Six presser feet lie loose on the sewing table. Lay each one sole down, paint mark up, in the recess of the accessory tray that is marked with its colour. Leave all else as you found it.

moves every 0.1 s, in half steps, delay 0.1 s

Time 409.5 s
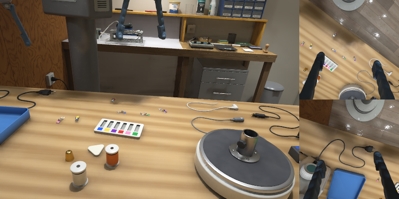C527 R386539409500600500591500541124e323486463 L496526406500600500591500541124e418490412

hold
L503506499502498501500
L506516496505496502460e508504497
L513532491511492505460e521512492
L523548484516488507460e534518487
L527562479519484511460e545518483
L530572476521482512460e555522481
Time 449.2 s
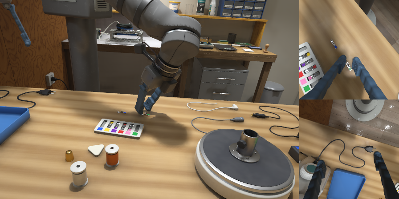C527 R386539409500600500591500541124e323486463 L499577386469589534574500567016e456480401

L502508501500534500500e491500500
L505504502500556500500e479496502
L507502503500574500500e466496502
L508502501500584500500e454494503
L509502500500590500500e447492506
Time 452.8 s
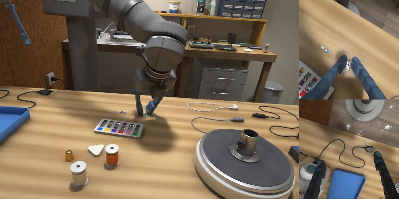C527 R386539409500600500591500541124e323486463 L501578385485589543594500534012e452481401

hold
hold
L500510500500500500497
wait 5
L500500500
L499492497500502500500
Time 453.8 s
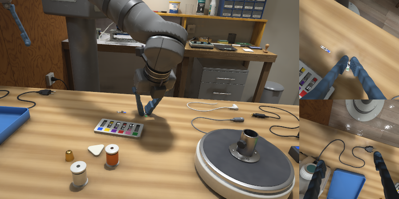C527 R386539409500600500591500541124e323486463 L501578385485589543594500534005e452481401

L499480488500510500500e498480499
L495468473500518500500
L490464449500534500500
L488470429500548500500
L486482415500558500500
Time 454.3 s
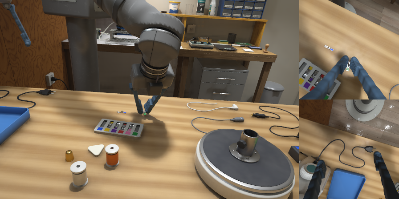C527 R386539409500600500591500541124e323486463 L500573379492589544598500519005e451478401

L485494412500558500500
L488506424500550500500
L491512443500538500500
L494512464500524500500
L498510481
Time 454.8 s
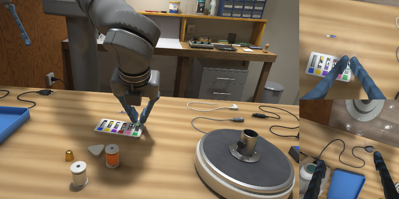C527 R386539409500600500591500541124e323486463 L498573365506589546599500488005e453483401

hold
L501504498
L500502500497500501500
hold
hold
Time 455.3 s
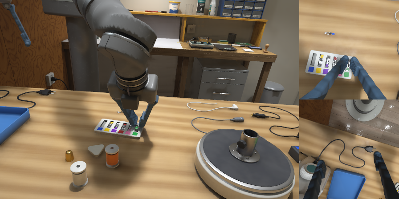C527 R386539409500600500591500541124e323486463 L497574364507589545599500485005e454485401

hold
hold
L500504500
L500506500
L500508500
L500506500
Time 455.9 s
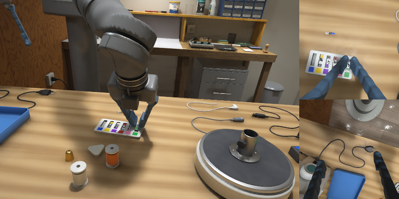C527 R386539409500600500591500541124e323486463 L497575364507589544599500485005e453485401

L500504500
hold
hold
hold
L500500500500500500506
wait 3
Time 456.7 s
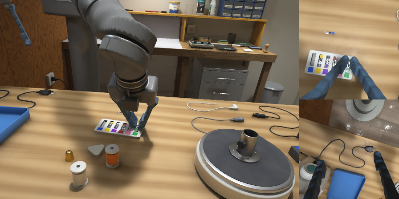C527 R386539409500600500591500541124e323486463 L497575364507589544599500485005e454485401

hold
hold
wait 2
L500496500
L499492502500500500505
L496486509501510498500
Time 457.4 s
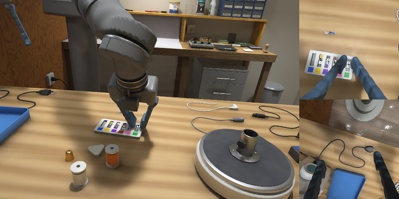C527 R386539409500600500591500541124e323486463 L497575364507589544599500485012e454485401

L488482521503522499500e453466503
L480482539503542499500
L471484555504558500500
L465488568505570498500
L462494575506578496500e355446544
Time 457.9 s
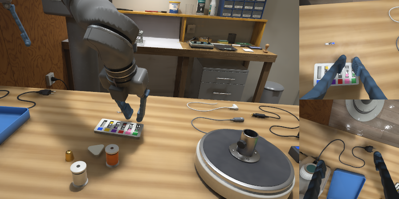C527 R386539409500600500591500541124e323486463 L494572370517589542593500462017e442478403

L462498575505580494500e359450554
L462504573505578494500e380448557
L468508560504564495500e413452546
L477514547504548495500e448460531
L486514526503530497500
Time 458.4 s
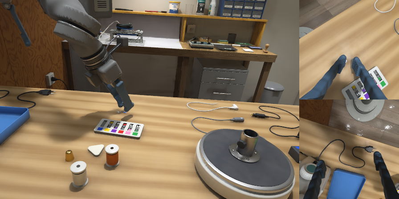C527 R386539409500600500591500541124e323486463 L487573384538587530563499422017e416467412

L492514512
hold
hold
hold
hold
L500506500
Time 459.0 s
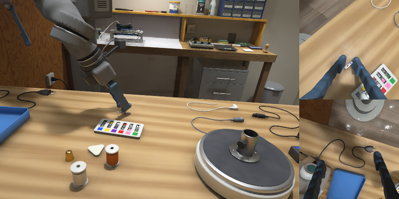C527 R386539409500600500591500541124e323486463 L486575386542586527555500416017e413465414

L500510500500502500500e509496495
L500516500
L500516500500500500500
L499512502500486500500
L498508504500468500500e514526489
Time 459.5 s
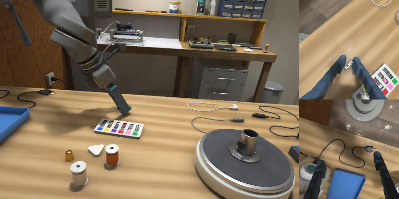C527 R386539409500600500591500541124e323486463 L486577386542586527554500416017e414465414

L498504505500444500500
L494502504500426500500
L494502504499416502500
L492502503499412502500e570524468
L491502505499410502500e576518469
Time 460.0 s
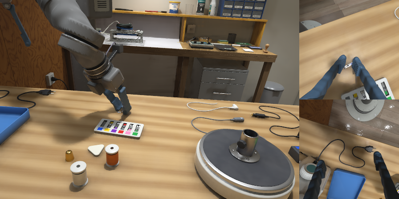C527 R386539409500600500591500541124e323486463 L485578387527586542584500446017e420471410

L492502503500408500500e577514471
L490502502500408500500e573512474
L491502500500410500500
L492502499499420502500
L494502499499438502500
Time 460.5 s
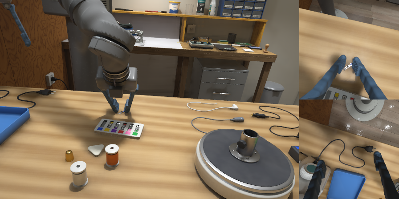C527 R386539409500600500591500541124e323486463 L483578388497587550600499506017e435474404

L498498499500468500500
L500494500500500500500
L504490502500534500500
L506486501500562500500e460480510
L510486502500586500500e442476517
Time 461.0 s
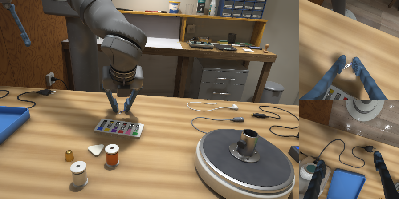C527 R386539409500600500591500541124e323486463 L483577388492587549599500516017e438475403

L511488500500600500500e427474526
L512492499500600500500e421478528
L510494498501588498500e428480529
L508496497501566498500
L503498497501544498500
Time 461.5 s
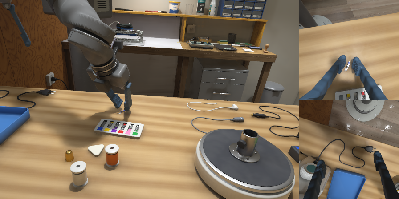C527 R386539409500600500591500541124e323486463 L485575388523587544589500454017e425470408

hold
hold
L500500500500504500500
hold
hold
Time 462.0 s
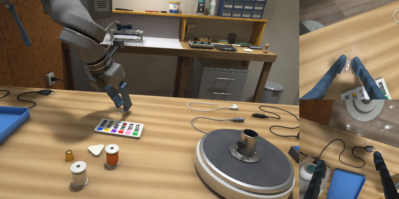C527 R386539409500600500591500541124e323486463 L485575387529587541581500442017e421468410

hold
L500506500500508500500
L501510498500516500495
L500516500500516500500
L503516499500512500500e486518507
L502518501e487526505
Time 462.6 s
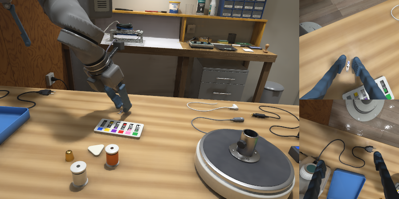C527 R386539409500600500591500541124e323486463 L485576387532587539577500437017e419469411

L502516501e489526506
L500512500500502500500
L500510500500502500496
hold
hold
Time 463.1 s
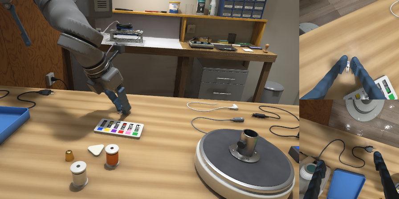C527 R386539409500600500591500541124e323486463 L485578387533587538576500434007e417472411

hold
hold
L499508502500500500495
hold
hold
hold
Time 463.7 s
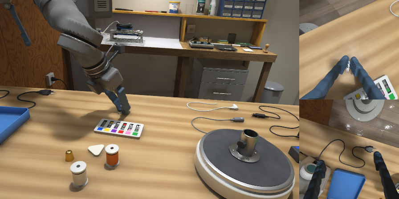C527 R386539409500600500591500541124e323486463 L485578387533587537575500434004e417473412

hold
L499500502
L498490499500498500500
L493478490500490500500
L487468476500480500500
L474466455500462500500
L464472440500446500500
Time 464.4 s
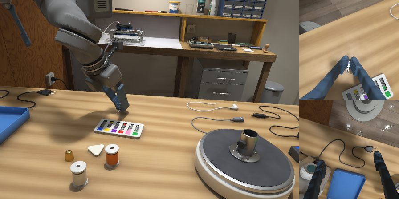C527 R386539409500600500591500541124e323486463 L484575385531587539579500439004e417472411

L456482427500436500500
L454494422500434500500e589538464
L460506433499444502500
L470512449499456502500
L483512470499472502500
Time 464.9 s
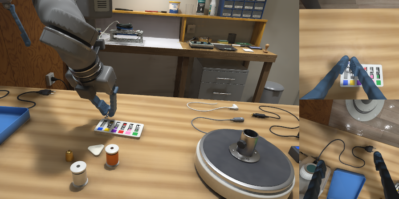C527 R386539409500600500591500541124e323486463 L476572371513586549597499475004e430477406

L491510485
hold
L499504497
hold
hold
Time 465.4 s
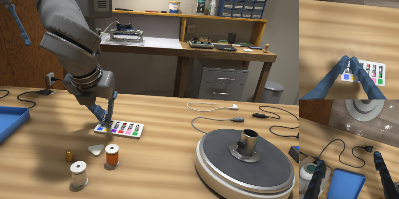C527 R386539409500600500591500541124e323486463 L474574369508587549599500484004e436481404

hold
L500502500
L500506500
hold
L500506500
L500504500
hold
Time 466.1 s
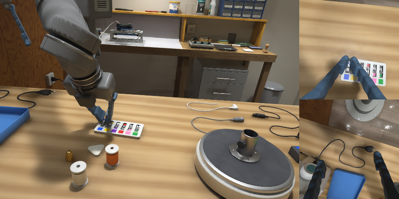C527 R386539409500600500591500541124e323486463 L474575369508587549599500484004e436482404

hold
hold
L500502500500500500510
L500502500500500500505
hold
hold
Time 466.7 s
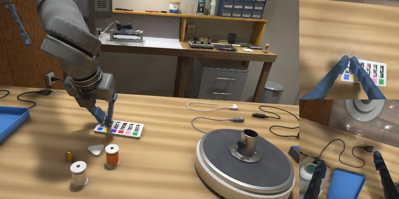C527 R386539409500600500591500541124e323486463 L474575369508587549599500484009e436482404

hold
hold
L499488502
L501476503
L505458509
L510446518500500500519
